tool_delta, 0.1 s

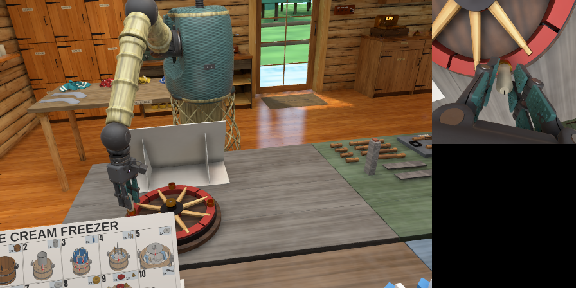R -321 591 846, 0 100 0, -48 0 -88, 26. Base. Camera 696, -2 43 90, 100 5 0

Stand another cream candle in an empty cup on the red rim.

R500501498500500500508 B500500500
